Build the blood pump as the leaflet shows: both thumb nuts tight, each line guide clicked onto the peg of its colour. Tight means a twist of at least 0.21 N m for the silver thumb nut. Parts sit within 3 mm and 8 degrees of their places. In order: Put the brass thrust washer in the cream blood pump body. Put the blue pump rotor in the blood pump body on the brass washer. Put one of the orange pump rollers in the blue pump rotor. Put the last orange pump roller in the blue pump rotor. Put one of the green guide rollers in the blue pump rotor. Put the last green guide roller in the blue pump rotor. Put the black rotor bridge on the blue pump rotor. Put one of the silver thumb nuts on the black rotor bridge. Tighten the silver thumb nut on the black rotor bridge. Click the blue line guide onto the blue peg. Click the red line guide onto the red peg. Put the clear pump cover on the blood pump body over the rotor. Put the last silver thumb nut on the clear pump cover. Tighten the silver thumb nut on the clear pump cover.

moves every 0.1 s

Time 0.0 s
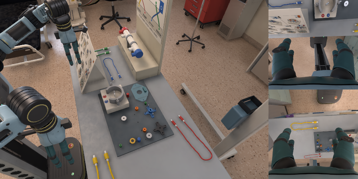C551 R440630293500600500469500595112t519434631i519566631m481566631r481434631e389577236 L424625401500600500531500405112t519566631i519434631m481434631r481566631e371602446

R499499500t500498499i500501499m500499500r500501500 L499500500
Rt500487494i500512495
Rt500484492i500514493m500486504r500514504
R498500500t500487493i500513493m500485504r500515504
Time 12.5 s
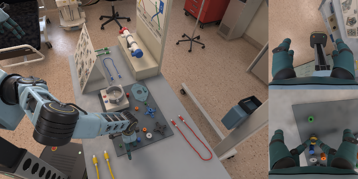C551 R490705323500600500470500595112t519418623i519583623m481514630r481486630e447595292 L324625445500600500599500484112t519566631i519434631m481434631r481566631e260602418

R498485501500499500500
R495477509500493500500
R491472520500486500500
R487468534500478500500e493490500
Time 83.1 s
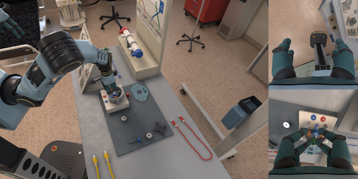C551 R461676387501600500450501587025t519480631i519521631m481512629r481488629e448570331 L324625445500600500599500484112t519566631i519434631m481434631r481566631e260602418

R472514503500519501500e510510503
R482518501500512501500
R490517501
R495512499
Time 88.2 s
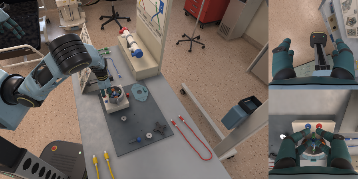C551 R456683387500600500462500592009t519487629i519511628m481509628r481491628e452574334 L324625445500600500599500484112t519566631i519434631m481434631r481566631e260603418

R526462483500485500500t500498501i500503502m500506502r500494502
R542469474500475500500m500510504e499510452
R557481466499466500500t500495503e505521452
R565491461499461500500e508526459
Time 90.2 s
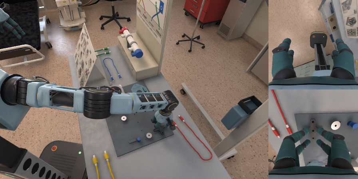C551 R533696343499600500407499464017t519483631i519517631m481517631r481484631e467611319 L324625445500600500599500484112t519566631i519434631m481434631r481566631e260603418

hold
hold
hold
R498504500t500495499i500505500m500505500r500494500
R498509500
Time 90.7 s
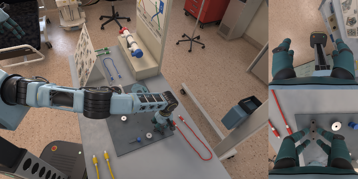C551 R533697343500600500407500464019t519482631i519517631m481518631r481483631e467611319 L324625445500600500599500484112t519566631i519434631m481434631r481566631e260603418

R498513500t500496500i500505500
R499514500
R499513499
R499512499
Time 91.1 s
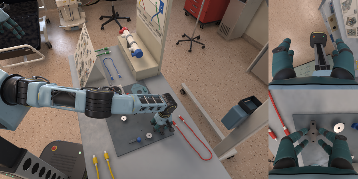C551 R533701343500600500407500464028t519478631i519522631m481522631r481478631e468613320 L324625445500600500599500484112t519566631i519434631m481434631r481566631e260603418

R498509499
R499507499
hold
R499502500
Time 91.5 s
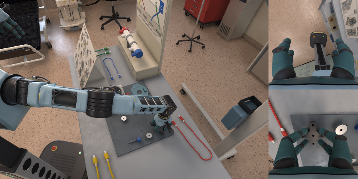C551 R533704343500600500407500464028t519478631i519522631m481522631r481478631e468614321 L324625445500600500599500484112t519566631i519434631m481434631r481566631e260603418

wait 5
R498499499
hold
hold
R498498499
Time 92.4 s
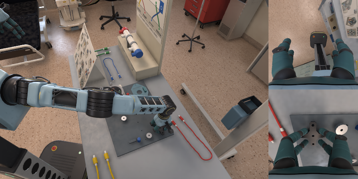C551 R533704343500600500407500464028t519478631i519522631m481522631r481478631e468614321 L324625445500600500599500484112t519566631i519434631m481434631r481566631e260603418

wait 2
R499499499
hold
R499500499t500505500i500495500m500495500r500504500
R499501499
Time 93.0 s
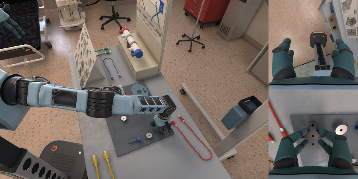C551 R533704343500600500407500464026t519479631i519522631m481521631r481478631e468614321 L324625445500600500599500484112t519566631i519434631m481434631r481566631e260603418

Rt500505500i500495500r500504500
R499501499t500505500i500495500m500495500r500504500
Rt500505500i500495500m500495500r500504500
Rt500505500i500495500m500495500r500504500
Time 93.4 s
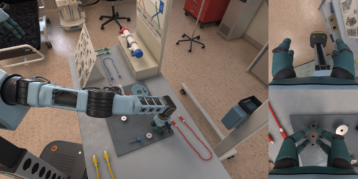C551 R533705343500600500407500464014t519486631i519516631m481515631r481483631e468615321 L324625445500600500599500484112t519566631i519434631m481434631r481566631e260603418

Rt500501500i500501500m500500501r500504500
Rt500502499i500498499m500498499r500501500
Rt500507497i500490496m500491496r500508497
Rm500490496r500507497
hold
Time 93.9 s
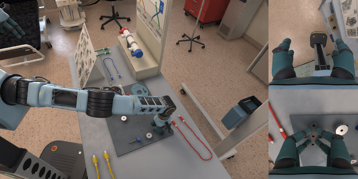C551 R533705343500600500407500464008t519489630i519513630m481511630r481487630e468615321 L324625445500600500599500484112t519566631i519434631m481434631r481566631e260603418

Rr500505498
Ri500494498r500505498
R499496500t500505498i500493498m500492497r500506498
R498489500t500506498i500492497m500491496r500508497
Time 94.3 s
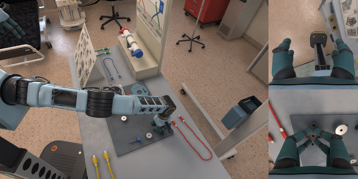C551 R533704343500600500407500464003t519490630i519510630m481510630r481488629e468614321 L324625445500600500599500484112t519566631i519434631m481434631r481566631e260603418

R492480504500499500500i500491496m500490495r500509496
R482473512t499507497i500490495m500489495r500510496
R469469521t499508497i500488495m500488495r500512495
R457466530500499500500t499509496i500487494m500486494r500513494
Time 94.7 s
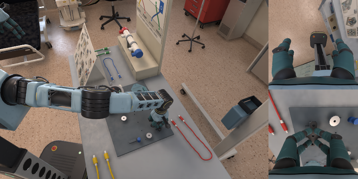C551 R527696347501600500407500463003t519491630i519510630m481510630r481488630e466608317 L324625445500600500599500484112t519566631i519434631m481434631r481566631e260603418

R448464537e485467481
R443463541500498501500t499510495i500485492m500484492r500515493
R439464544500498501500
R437466545500498501500
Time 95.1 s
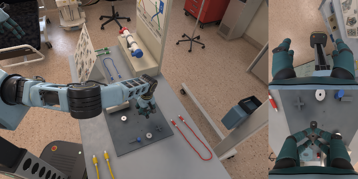C551 R510685360501600500408501461003t519491630i519510630m481510630r481488630e461597312 L324625445500600500599500484112t519566631i519434631m481434631r481566631e260602418

R435470546500498501500
R434474547500498501500
R435479546501498501500
R436484545501498501500e504502509
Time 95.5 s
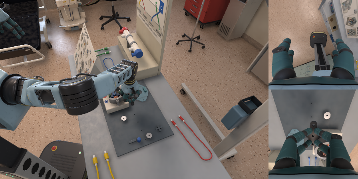C551 R490677375501600499409501459003t519491630i519510630m481510630r481488630e459591312 L324625445500600500599500484112t519566631i519434631m481434631r481566631e260602418

R440488542e507506511
R445491538500498501500
R453495533
R461500527
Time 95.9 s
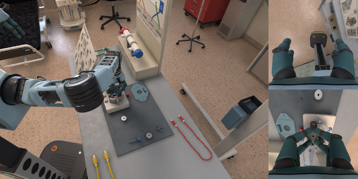C551 R473675387501600499409501458003t519491630i519510630m481510630r481488630e461593316 L324625445500600500599500484112t519566631i519434631m481434631r481566631e260602418

R470506520
R481511512t499508496i500488494m500487494r500512495
R489512506501500501500t499506497i500491496m500490496r500509496
hold
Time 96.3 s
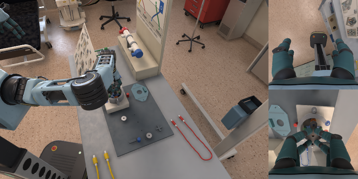C551 R467678392501600499409500458003t519491630i519510630m481510630r481488630e464597320 L324625445500600500599500484112t519566631i519434631m481434631r481566631e260602418

hold
hold
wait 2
R500500499
R500501499
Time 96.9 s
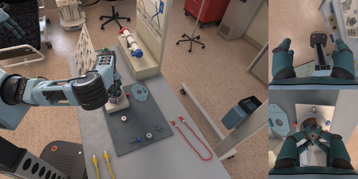C551 R467679392500600500409500458003t519491630i519510630m481510630r481488630e464597320 L324625445500600500599500484112t519566631i519434631m481434631r481566631e260602418

R500503499
R499505499
R499506499
R499506499
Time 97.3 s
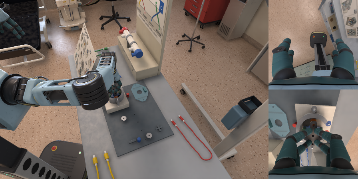C551 R467681392500600500409500458003t519491630i519510630m481510630r481488630e464598321 L324625445500600500599500484112t519566631i519434631m481434631r481566631e260602418

R499506499
R499506499
R499506499
R499506499
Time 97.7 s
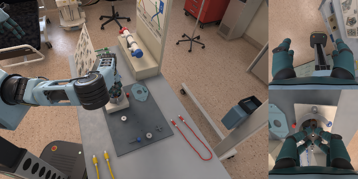C551 R467683392500600500409500458003t519491630i519510630m481510630r481488630e465598321 L324625445500600500599500484112t519566631i519434631m481434631r481566631e260602418

R499506499
R499506499
R499505499
R498505499
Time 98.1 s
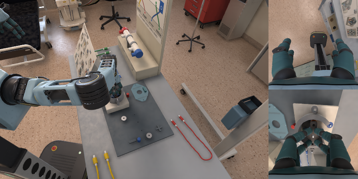C551 R467685392500600500409500458003t519491630i519510630m481510630r481488630e465599322 L324625445500600500599500484112t519566631i519434631m481434631r481566631e260602418

R498505499
R498505499
R499504499
hold
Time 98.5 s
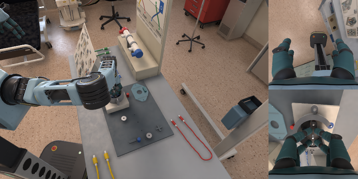C551 R467687392500600500409500458003t519491630i519510630m481510630r481488629e465600322 L324625445500600500599500484112t519566631i519434631m481434631r481566631e260602418

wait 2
Rt499505498i500492497m500492496r500508497
Rt499499500i500499499m500498499r500502499
Rt499493501i500506501m500506501r500495501
Rt499490501i500509501m500509501r500493501
Rt500491501i500510502m500510501r500491502
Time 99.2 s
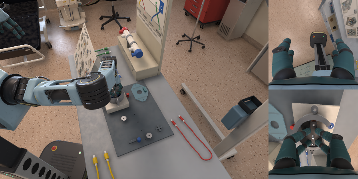C551 R467687392500600500409500458012t518485630i519513630m481514630r481486630e465600322 L324625445500600500599500484112t519566631i519434631m481434631r481566631e260602418

Rm500506500r500495501
Rt500499501i500503501
hold
R499495499
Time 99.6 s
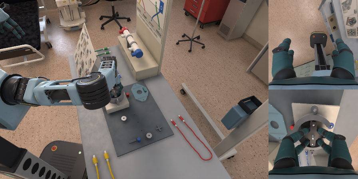C551 R467687392500600500409500458023t518481631i519520631m481520631r481481631e465600322 L324625445500600500599500484112t519566631i519434631m481434631r481566631e260602418

R499488499m500499501
R500482495500495500500
R502479487500487500500
R505479478500478500500i500499500
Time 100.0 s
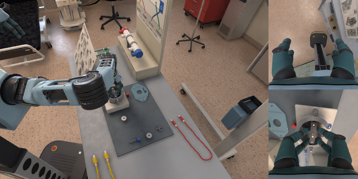C551 R468682390500600500413500451023t518481632i519520631m481519631r481481631e464597320 L324625445500600500599500484112t519566631i519434631m481434631r481566631e260602418

R507481469500470500500
R509484464500463500500
R511487460500459500500
R511493458500457500500
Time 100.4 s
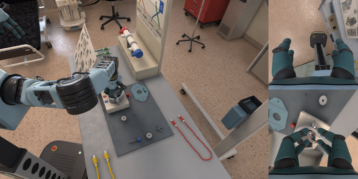C551 R471677379501600500439501421022t518481632i519519631m481519632r481481631e458590312 L324625445500600500599500484112t519566631i519434631m481434631r481566631e260602418

R512500457500456500500
R511508458500457500500e484498474
R511514459500459500500
R510522463499462500500
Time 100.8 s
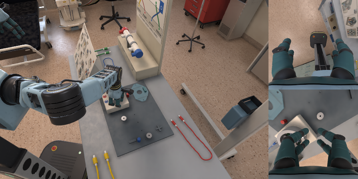C551 R475680366500600501481501402022t518481632i519519631m481519632r481481631e452588303 L324625445500600500599500484112t519566631i519434631m481434631r481566631e260602418

R508529467499467500500
R506534474499473500500
R504535481500481499500
R502531488500488499500
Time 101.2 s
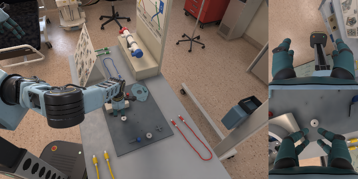C551 R477691358500600500510500401022t518481632i519519631m481519632r481481631e452590301 L324625445500600500599500484112t519566631i519434631m481434631r481566631e260602418

R500526493
R499518496
R499510498
hold
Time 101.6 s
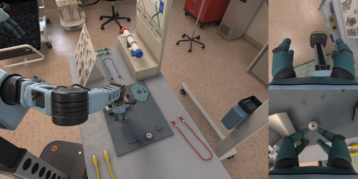C551 R478697357500600500514500401022t518481632i519519631m481519632r481481631e454591303 L324625445500600500599500484112t519566631i519434631m481434631r481566631e260602418

R499501499500500500500
hold
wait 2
R499504500t500492499i500508499m500508499r500492500
R499509500
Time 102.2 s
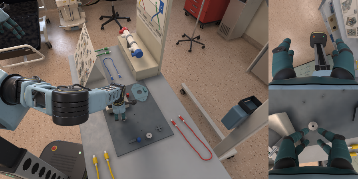C551 R478697357500600500514500401024t518480631i519520631m481520631r481480631e455592304 L324625445500600500599500484112t519566631i519434631m481434631r481566631e260602418

R499515500i500507500m500507500
R499517500
R499517499
R499515499m500501500
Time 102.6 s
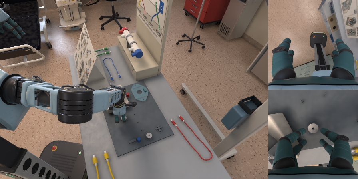C551 R478702357500600500514500401037t518473631i519526631m481526631r481473631e457594306 L324625445500600500599500484112t519566631i519434631m481434631r481566631e260602418

R499512499
R498508499
R498505499
hold
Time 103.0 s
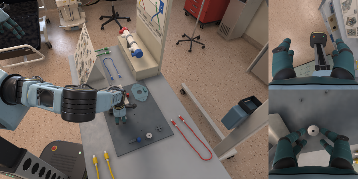C551 R478706357500600500514500401037t518473631i519527631m481527631r481473631e458595308 L324625445500600500599500484112t519566631i519434631m481434631r481566631e260602418

hold
hold
hold
R499500499t500509500i500495500m500495500r500505500
R499501499
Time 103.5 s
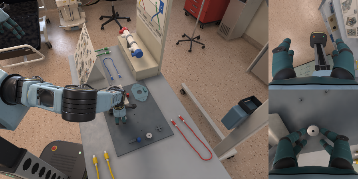C551 R477706357500600500514500401031t518477631i519525631m481525631r481475631e459596308 L324625445500600500599500484112t519566631i519434631m481434631r481566631e260602418

Rt500504500i500495500m500495500
R499501500t500503500i500495500m500495500r500505500
Rt500499500i500499500m500495500r500505500
Ri500499500m500498500r500502500
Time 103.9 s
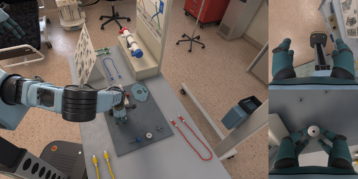C551 R477707357500600500514500401026t518480631i519522632m481519631r481480631e459596308 L324625445500600500599500484112t519566631i519434631m481434631r481566631e260602418

Rt500507498i500487496m500489496r500510497
Rt500515495i500476491m500479491r500520492
R499499499t500518493i500472487m500475488r500524488
Rt500516493i500475489m500485492r500515492
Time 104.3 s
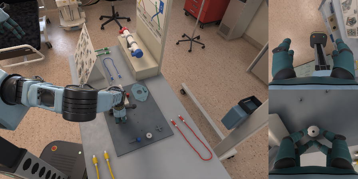C551 R478707357500600500514500401022t518482630i519520631m481505626r481494626e459596308 L324625445500600500599500484112t519566631i519434631m481434631r481566631e260602418

Rt500515495i500477491m500493497r500507497
Rt500512496i500480493m500496499r500504499
R499498499t500511497i500482494m500498500r500502500e499502497
R499491499t500510497i500484494m500499500r500501500
R499482500t500509498i500485495m500501500r500500501
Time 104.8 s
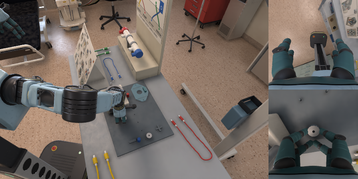C551 R478706357500600500514500401022t518482630i519520631m481506627r481493627e458596307 L324625445500600500599500484112t519566631i519434631m481434631r481566631e260603418

R499468501500498500500t500508498i500487496m500502501r500499501
R498457503500494500500t500507498i500488496m500503501r500498500
R496446509500486500500t500506499i500490497m500503502r500497501
R493440516500476500500i500491497m500504501r500496501
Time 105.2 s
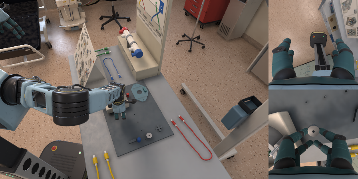C551 R477694358500600500519500402023t518481631i519520631m481508628r481491628e454591303 L324625445500600500599500484112t519566631i519434631m481434631r481566631e260603418

R491445522500466500500t500505499i500492498e491497489
R490455526500459500500i500493498m500504501r500496501
R489467529500455501500t500504498r500496501
R489476531500454501500i500494498m500503501
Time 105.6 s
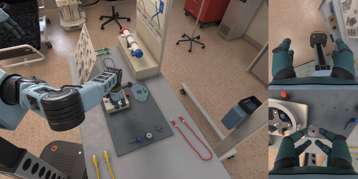C551 R475679366501600500556500417024t518481631i519521631m481512629r481487629e452591301 L324625445500600500599500484112t519566631i519434631m481434631r481566631e260602418

R488483531500454501500i500492498m500501500r500499500
R489489530500454500500t500507498i500489497m500497499r500504499
R489495529501456500500t500510497i500484495m500492497r500508497
R489500528501458500500t500511497i500482494m500490497r500510497
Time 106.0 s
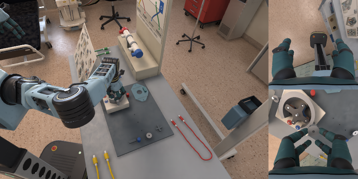C551 R471675376500600500589500455023t518481631i519520631m481511628r481488628e457595305 L324625445500600500599500484112t519566631i519434631m481434631r481566631e260602418

R490503525501462500500i500483494m500493498r500506498
R491504522501466500500t500509497i500485495m500498499r500501499
R492504519500471500500t500507498i500488496m500502501r500498501
R494504515500476500500t500506498i500490497m500505501r500496501
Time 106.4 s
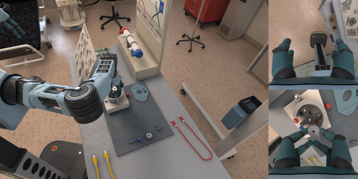C551 R469676384500600500600500493023t518482631i519520631m481507627r481492627e461599311 L324625445500600500599500484112t519566631i519434631m481434631r481566631e260602418

R495507511500482500500t500505499i500492498m500506502r500495502
R496508508501487500500t500504499r500495502
R497507504t500505499r500497501
Ri500491497r500499500
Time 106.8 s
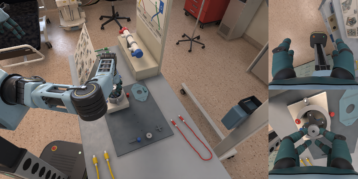C551 R468678387500600500599500511024t518481631i519521632m481512629r481487629e463602314 L324625445500600500599500484112t519566631i519434631m481434631r481566631e260602418

Ri500490497m500499500r500501500
Rt500506498
hold
hold
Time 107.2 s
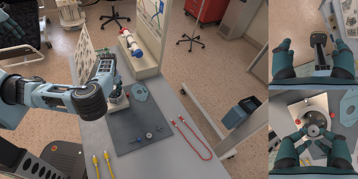C551 R468679387500600500599500512023t518481631i519521631m481511629r481488629e463602314 L324625445500600500599500484112t519566631i519434631m481434631r481566631e260602418

Rt500505498i500492497m500501500r500499500
R499500499t500505499i500492498
R499502499r500498500
R499504499t500506499i500490498m500499500r500501500
R499506499t500506498i500489497
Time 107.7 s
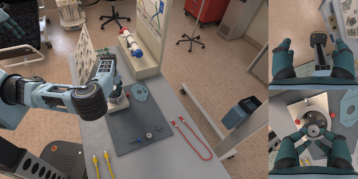C551 R468680387500600500599500511024t518481631i519521632m481512629r481487629e464602314 L324625445500600500599500484112t519566631i519434631m481434631r481566631e260602418

R498506499i500490497
R498507499t500505498i500491497m500501500r500499500
R499506500t500504499i500493498m500502501r500498501
R499506500m500503501r500497501
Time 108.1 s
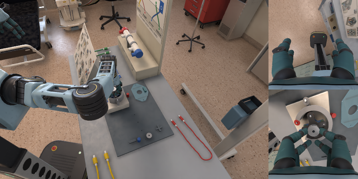C551 R468682387500600500599500511024t518481631i519521632m481512629r481487629e464602315 L324625445500600500599500484112t519566631i519434631m481434631r481566631e260602418

R499506499m500501500r500499500
R499505499i500492498
hold
hold
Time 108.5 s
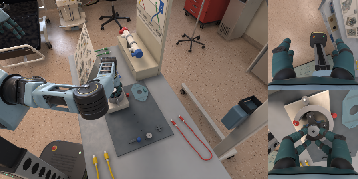C551 R468684387500600500599500511024t518481631i519521632m481513629r481486629e464603315 L324625445500600500599500484112t519566631i519434631m481434631r481566631e260602418

Rt500506498i500491497m500499500r500501500
hold
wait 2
R497499499500511499500t500507498i500489497m500497499r500503499
R495499500500524499500t500511496i500482494m500492496r500509496e501504501
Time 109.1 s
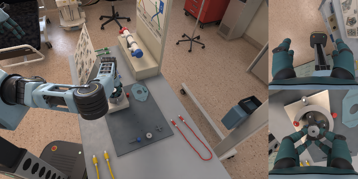C551 R467684387500600500600500506023t518481631i519521631m481511629r481488629e464603315 L324625445500600500599500484112t519566631i519434631m481434631r481566631e260602418

R492499501500543500500t500514495i500478492m500488495r500512495
R490500502500558500500
R489500504500569500500t501514495r500507497
R489500507500574500500
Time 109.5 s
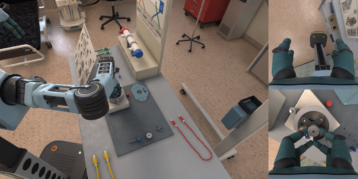C551 R465684388501600500585500447022t518482631i519520631m481506627r481493627e465603316 L324625445500600500599500484112t519566631i519434631m481434631r481566631e260602418

R491499509500576500500
R493499510500576500500
R496499511500576500500
R498500511500576500500e505511509
